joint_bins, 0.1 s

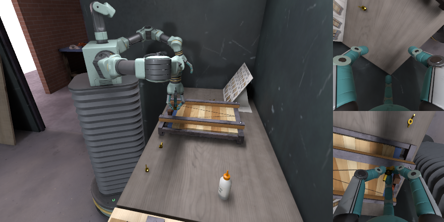R joints 105 58 -112 128 -117 93 84, 385 -268 184, 0 0 -100, -73 68 0, 12, tips 0 -15 146, 12 8 146, -11 6 146. L joints 108 38 -114 97 -113 80 -107, 580 217 220, 25 0 -97, -77 -60 -20, 100, tips 0 58 147, 51 -29 146, -50 -29 147. Torso joints 428. Base. Camera 156 -1166 663, 17 86 -48, 98 -21 -3

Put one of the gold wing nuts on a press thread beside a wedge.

126 112 134 127 131 130 135 0 128 128 128 128 128 128 128 128 128 128 128 128 128 128 128 128 180 128 128 128 128 128 128 128 128 128 128 128 128 128
